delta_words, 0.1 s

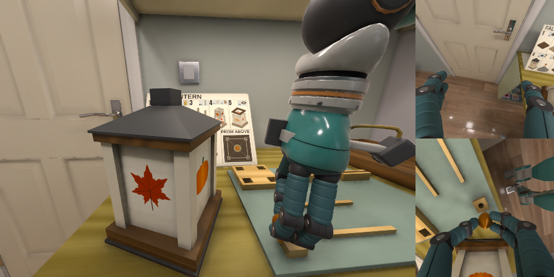R 104 153 158, -10 99 4, -29 1 -96, 18, tips 0 -19 145, 12 16 146, -12 16 147. L -472 -103 117, -15 64 75, 98 -1 21, 126, tips 0 75 145, 12 -74 147, -12 -74 147. Base. Head 0 14. Camera 214, 0 24 97, 100 0 0

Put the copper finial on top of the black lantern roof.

R left 6 up 36 away 1 close 15t500509497i500494498m500492497 B500500500
